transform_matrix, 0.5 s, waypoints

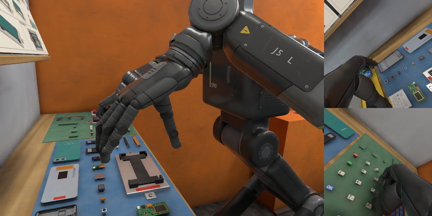R 447 -340 26, 5 0 -100, 100 -3 5, 4, tips 17 33 107, 18 61 107, 6 43 74, -10 40 66, -22 39 60. L 431 318 177, 0 0 -100, -100 0 0, 96, tips 15 12 123, 21 -106 124, 4 -106 125, -13 -107 122, -28 -104 102. Base. Camera 503 635 316, -30 -93 -23, -95 30 3
right matrix: 0.027 0.998 0.053 0.447 1.000 -0.027 -0.001 -0.340 0.000 0.053 -0.999 0.026; gripper: 0.004; thumb: 0.017 0.033 0.107; index: 0.018 0.061 0.107; middle: 0.006 0.043 0.074; ring: -0.010 0.040 0.066; little: -0.022 0.039 0.060
left matrix: 0.001 -1.000 -0.003 0.431 -1.000 -0.001 -0.001 0.318 0.001 0.003 -1.000 0.177; gripper: 0.096; thumb: 0.015 0.012 0.123; index: 0.021 -0.106 0.124; middle: 0.004 -0.106 0.125; ring: -0.013 -0.107 0.122; little: -0.028 -0.104 0.102
base: 0.000 0.000 0.000

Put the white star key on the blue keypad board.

right matrix: 0.026 0.998 0.051 0.446 1.000 -0.026 -0.003 -0.340 -0.001 0.052 -0.999 0.025; thumb: 0.017 0.033 0.106; little: -0.021 0.039 0.060
left matrix: 0.001 -1.000 -0.006 0.432 -1.000 -0.001 -0.001 0.318 0.001 0.006 -1.000 0.187
